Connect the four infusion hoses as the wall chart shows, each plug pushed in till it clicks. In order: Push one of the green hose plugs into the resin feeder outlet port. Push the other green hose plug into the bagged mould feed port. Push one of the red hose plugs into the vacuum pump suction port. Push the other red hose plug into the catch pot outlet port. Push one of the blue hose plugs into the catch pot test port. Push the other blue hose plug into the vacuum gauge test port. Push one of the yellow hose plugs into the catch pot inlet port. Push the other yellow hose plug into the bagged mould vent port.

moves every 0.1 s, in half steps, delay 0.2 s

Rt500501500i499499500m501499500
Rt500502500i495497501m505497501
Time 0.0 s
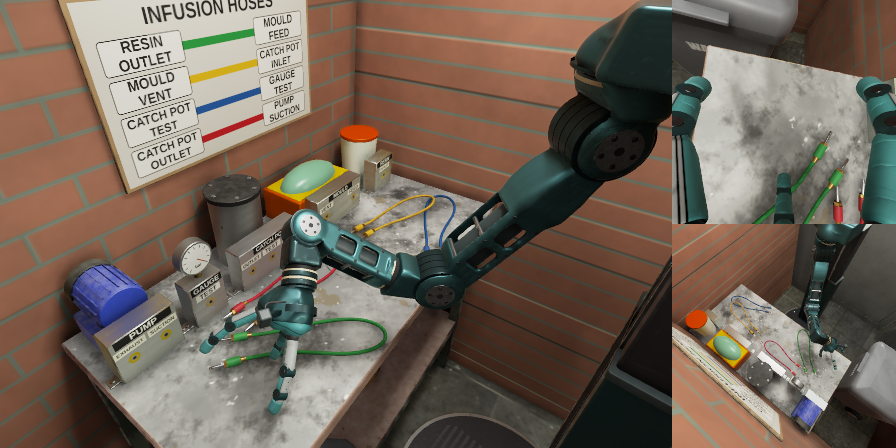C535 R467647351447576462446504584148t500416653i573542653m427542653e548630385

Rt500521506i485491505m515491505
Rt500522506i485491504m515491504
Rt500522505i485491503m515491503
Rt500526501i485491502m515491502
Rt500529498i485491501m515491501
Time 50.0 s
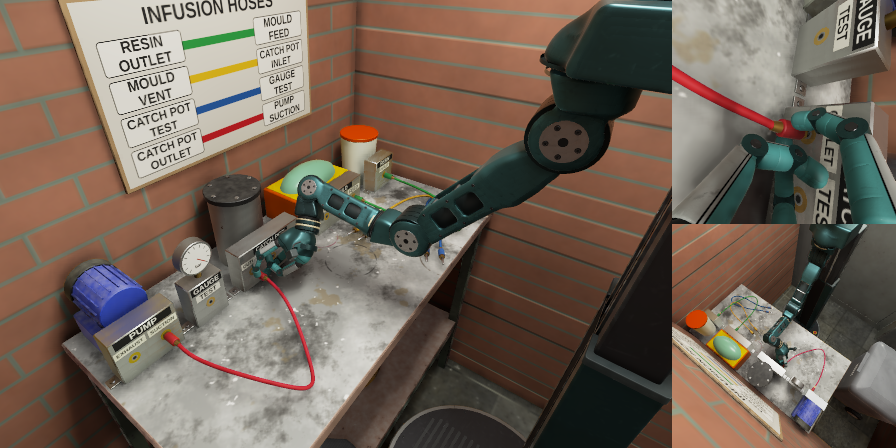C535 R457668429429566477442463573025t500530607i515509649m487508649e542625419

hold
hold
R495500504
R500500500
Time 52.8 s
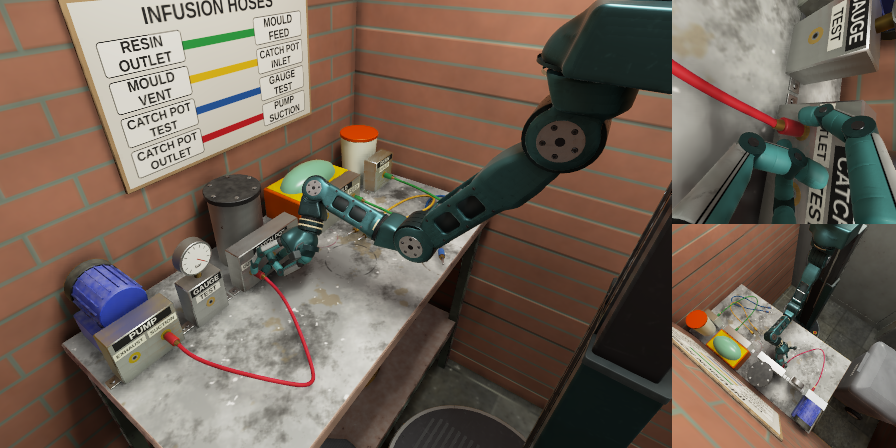C535 R459665430421559482447450568037t500530606i522513652m478513652e551632414

R565476519557476525500
R573486523561476517500
R578494523560476510500
R587500525561478501500
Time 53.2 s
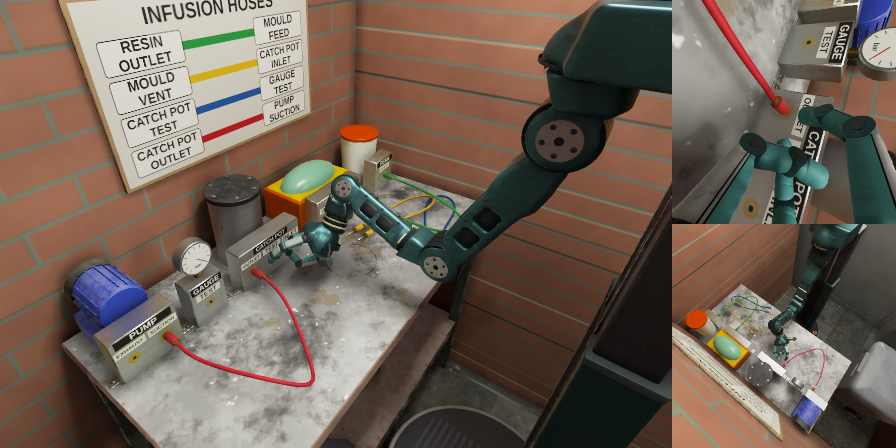C535 R471658433412547488452420535037t500530606i522513652m478513652e564639408

R592502528562480496500
R599504531561478484500
R604504531559478475500
R607506532557480469500
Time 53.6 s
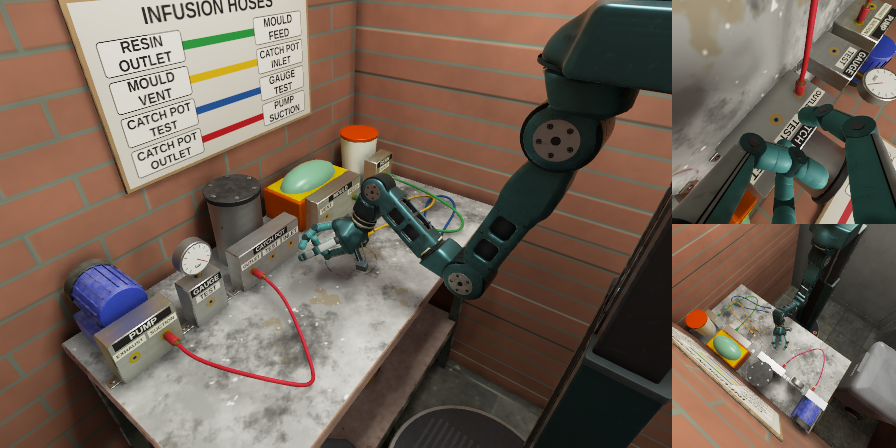C535 R489658439414550495450414490037t500530606i522513652m478513652e575643400

R608506533554478469500
R607506534548476464500
R607506534542474456500
R607506534534470452500
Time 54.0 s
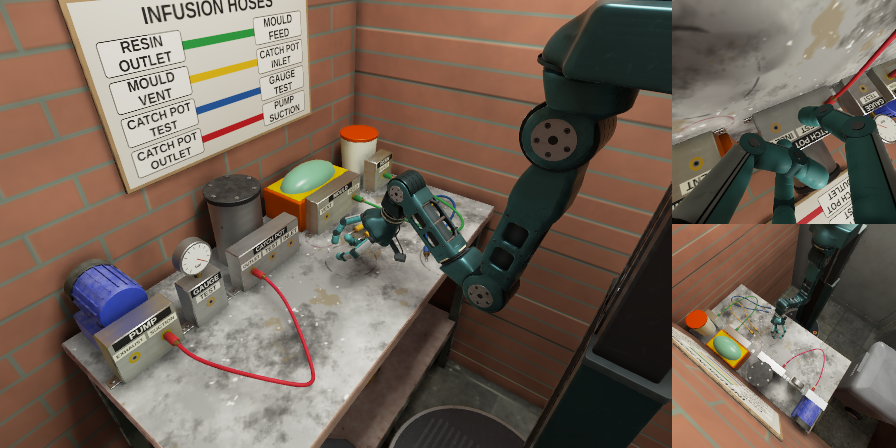C535 R511659446426567505439437451037t500530606i522513652m478513652e583644394

R605506536526466448500
R605506538516462448500
R603506537510458450500
R606506537502452453500
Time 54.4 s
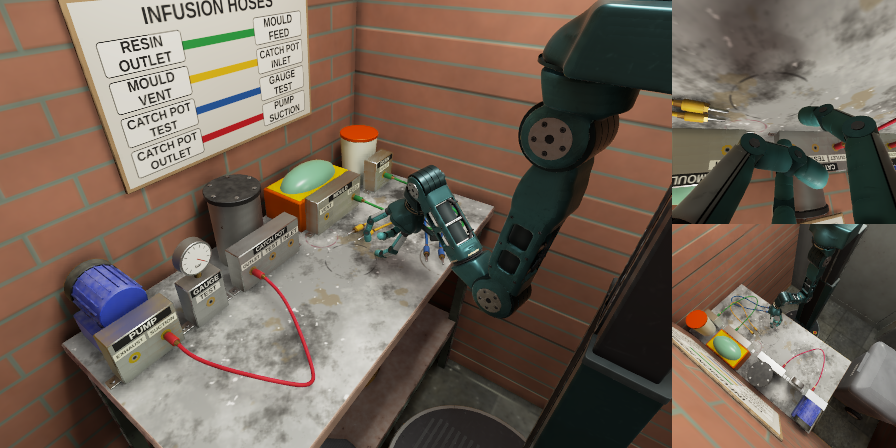C535 R534661453451587508438472427037t500530606i522513652m478513652e584645394

R607506539496448458500
R607506539486446468500
R606508537480444477500
R593506533479450489500
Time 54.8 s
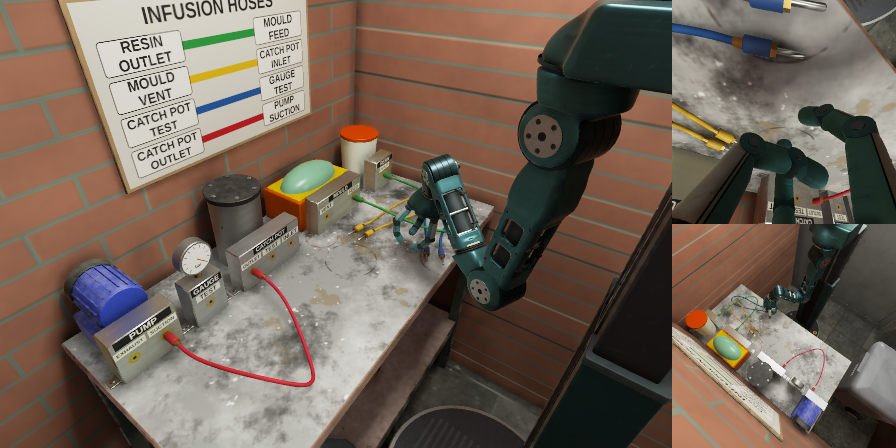C535 R560662461481598493464487408037t500530606i522513652m478513652e583644400

R572504526480462497500
R541502514488478501500
hold
hold
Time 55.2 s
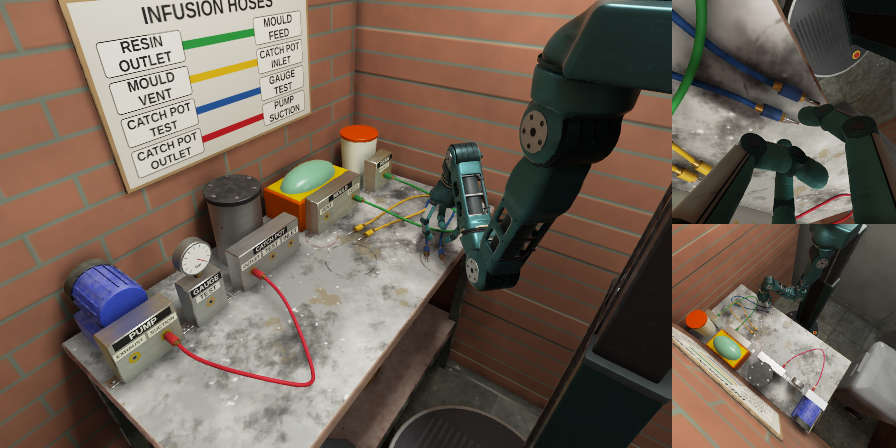C535 R575663466489596476490475404037t500530606i522513652m478513652e585642410

R499498498
R500502500499500498500
R502516499492500499500
R503532498483500498500
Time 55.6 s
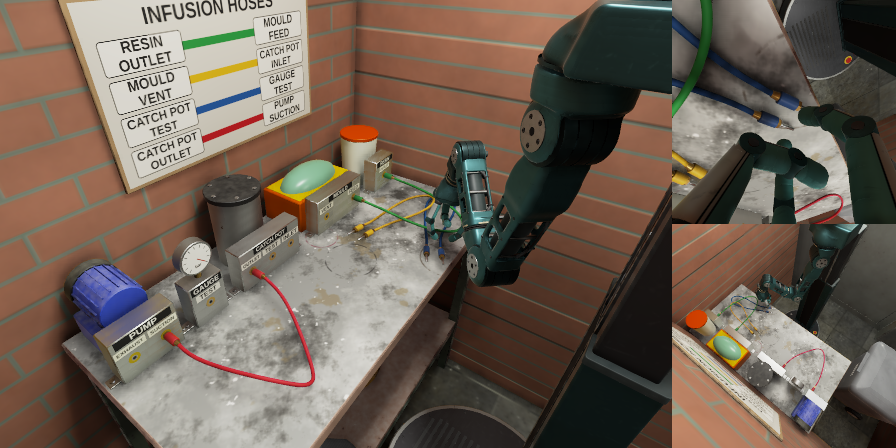C535 R575663466489596476491475404037t500530606i522513652m478513652e585642410

R504544499474502495500
R503548500468502494500
R500544500469500496500
R500538500476500498500
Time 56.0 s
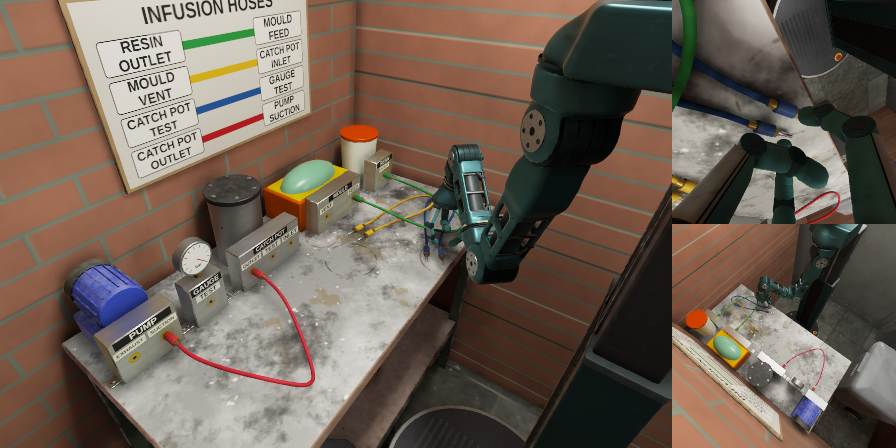C535 R576670465491592463489462408037t500530606i522513652m478513652e585641413

R501526502480500497500
R501516502483500498500
hold
R500502500497500500500
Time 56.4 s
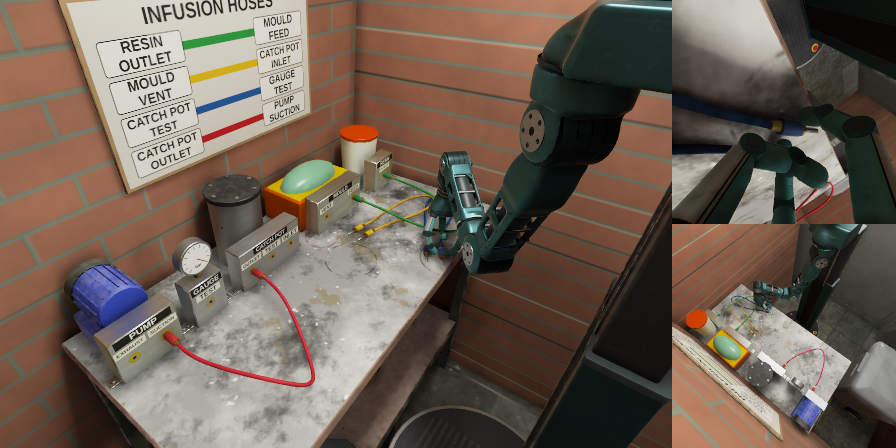C535 R576677465493584447488446416037t500530606i522513652m478513652e584639419

hold
hold
Ri494496501m507496501
Ri487493494m512493495
Ri487492494m513492494
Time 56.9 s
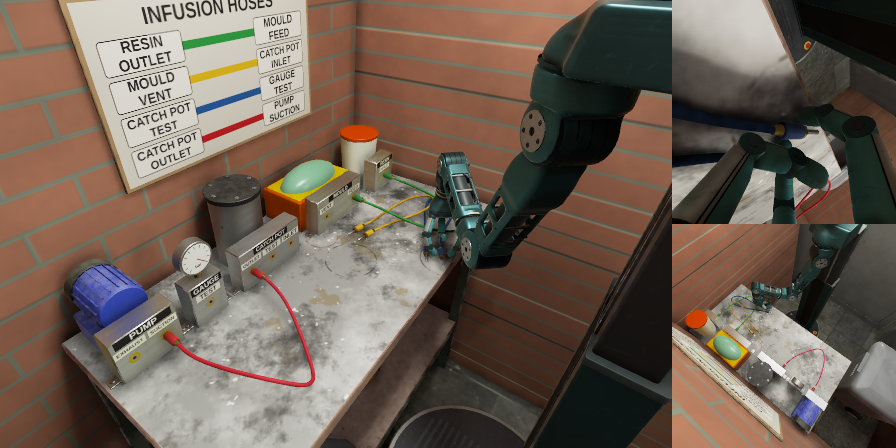C535 R576677465493583445488444418037t500530606i522513652m478513652e584639419

Ri487492493m513492493
Ri487493492m513493492
hold
hold
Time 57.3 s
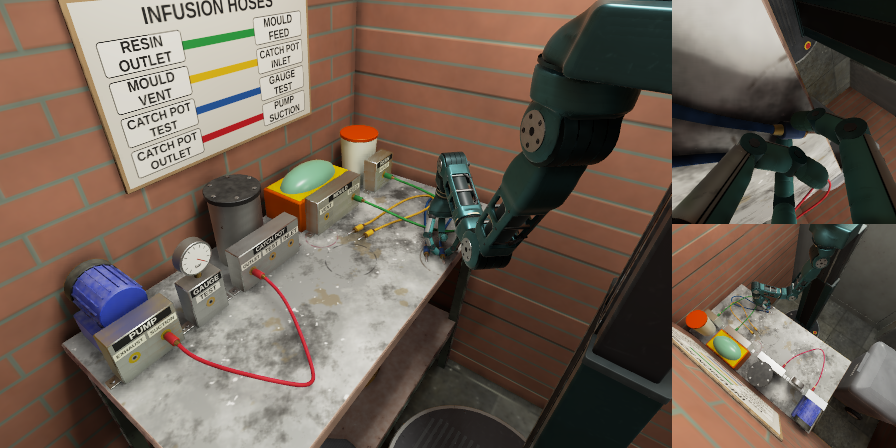C535 R576677465493583445488444418026t500530606i514508650m485509650e584639419

Ri488493493m512493493
hold
hold
R499484498511500502500
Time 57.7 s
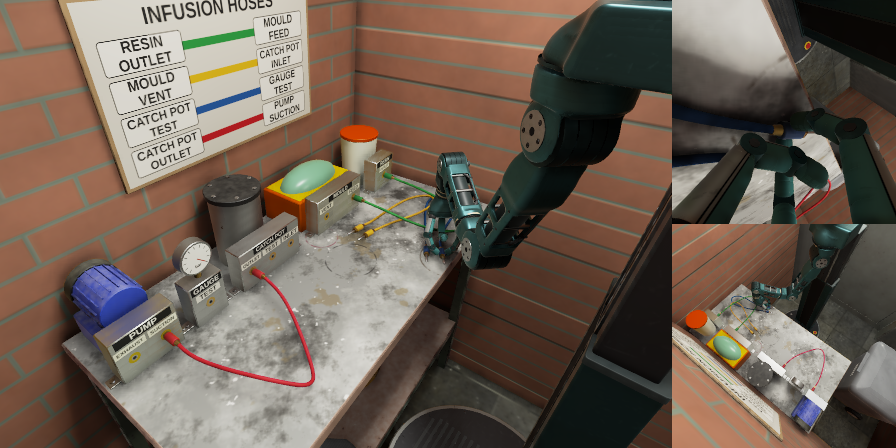C535 R576677465493583445488444418025t500530606i514508649m485508650e584639419

R495468496525502503500
R483452488538508507500
R466446475542516509500
R440448460538524514500
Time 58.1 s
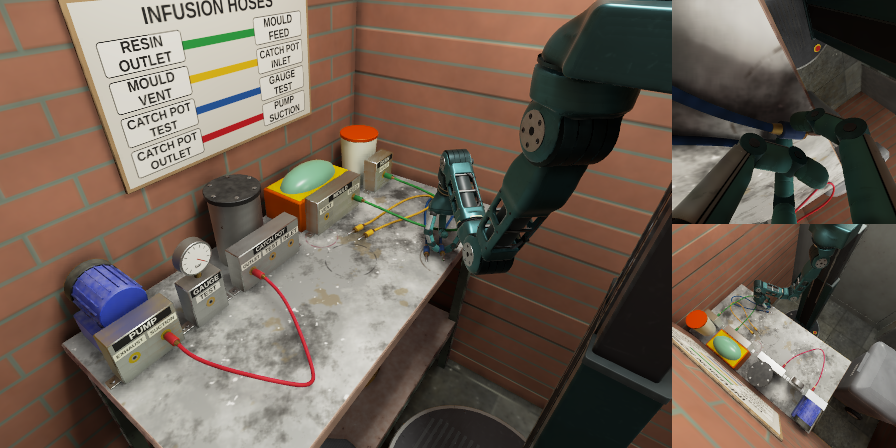C535 R575672465490590458487457410025t500530606i514508650m485508650e585641414

R420458451529528518500
R406470446517530522500
R400480445508530527500
R399484444500528530500
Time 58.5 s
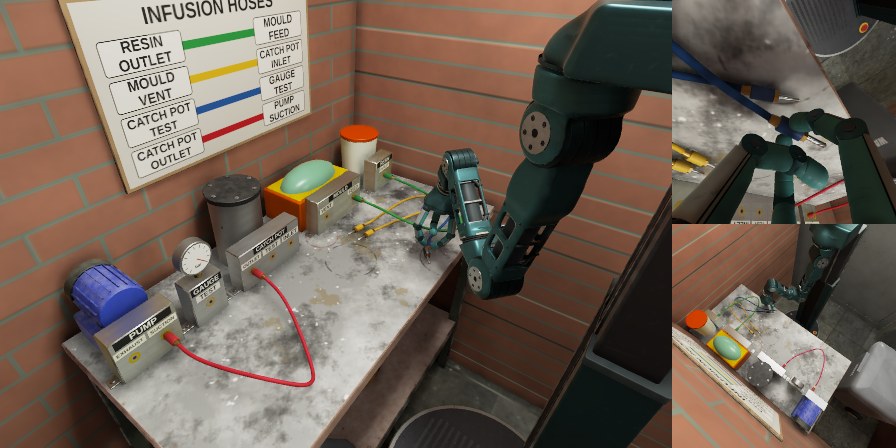C535 R559663456474595483474476407024t500530606i513508649m486508649e584644399

R400484445496528531500
R400484445493526530500
R400486445490526533500
R400486445485524534500
